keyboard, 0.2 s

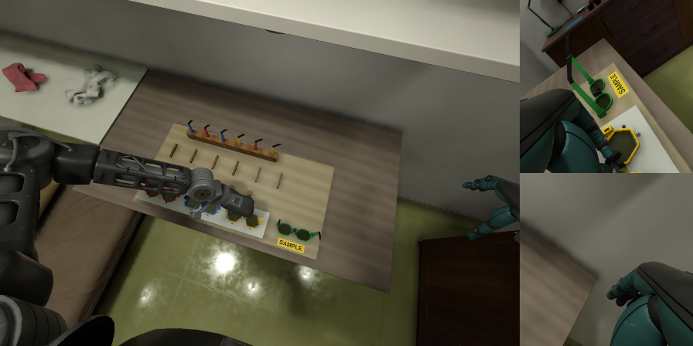R 477 480 99, 0 100 0, 30 0 96, 96, tips 15 -12 123, 21 106 124, 4 106 125, -13 107 122. L -58 758 140, 3 100 -2, -96 4 27, 1, tips 15 -35 124, 16 -58 126, 7 -44 67, -10 -42 59. Base. Head 17 69. Camera 821, 0 93 36, 100 0 0

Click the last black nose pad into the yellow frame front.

L> f2 s1 x1
